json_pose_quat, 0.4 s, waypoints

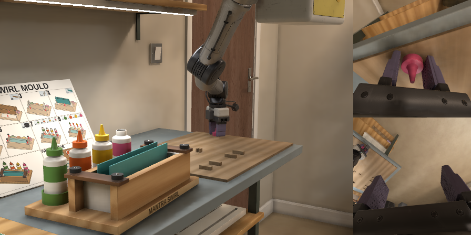R 250 -500 536, 0 0 -100, -49 -87 0, 94. L 391 -128 22, 0 0 -100, -91 42 0, 41. Base. Camera -618 1446 388, 60 -78 -16, -79 -61 0
{"right": {"position": [0.250, -0.500, 0.536], "rotation": [0.001, 0.967, -0.253, 0.000], "gripper": 0.094}, "left": {"position": [0.391, -0.128, 0.022], "rotation": [0.000, 0.540, -0.842, 0.000], "gripper": 0.041}, "base": [0.000, 0.000, 0.000]}

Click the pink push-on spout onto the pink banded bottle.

{"left": {"position": [0.391, -0.128, 0.025], "gripper": 0.027}}
